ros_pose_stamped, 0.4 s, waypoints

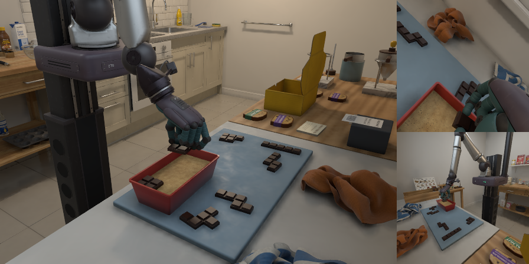R 472 -98 107, -1 -1 -100, 98 18 -1, 10, tips 18 30 107, 18 63 108, 6 45 62, -10 42 56, -22 42 51. Base. Camera 869 -644 450, -51 76 -40, 83 56 1
pose: {position: {x: 0.4722, y: -0.0982, z: 0.1070}, orientation: {x: -0.639, y: -0.770, z: 0.007, w: 0.002}}
gripper: {position: 0.0096}
thumb: {thumb_x: 0.0182, thumb_y: 0.0296, thumb_z: 0.1067}
index: {index_x: 0.0179, index_y: 0.0629, index_z: 0.1080}
middle: {middle_x: 0.0062, middle_y: 0.0454, middle_z: 0.0624}
ring: {ring_x: -0.0101, ring_y: 0.0425, ring_z: 0.0557}
little: {little_x: -0.0221, little_y: 0.0422, little_z: 0.0508}
base: {forward: 0.0000, left: 0.0000, turn_left: 0.000}

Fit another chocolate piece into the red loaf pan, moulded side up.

pose: {position: {x: 0.4677, y: -0.1068, z: 0.0801}, orientation: {x: -0.686, y: -0.728, z: 0.010, w: -0.003}}
gripper: {position: 0.0000}
thumb: {thumb_x: 0.0172, thumb_y: 0.0346, thumb_z: 0.1047}
index: {index_x: 0.0191, index_y: 0.0561, index_z: 0.1047}
middle: {middle_x: 0.0063, middle_y: 0.0454, middle_z: 0.0623}
ring: {ring_x: -0.0101, ring_y: 0.0431, ring_z: 0.0557}
little: {little_x: -0.0214, little_y: 0.0413, little_z: 0.0513}
base: {forward: -0.0001, left: 0.0000, turn_left: 0.000}
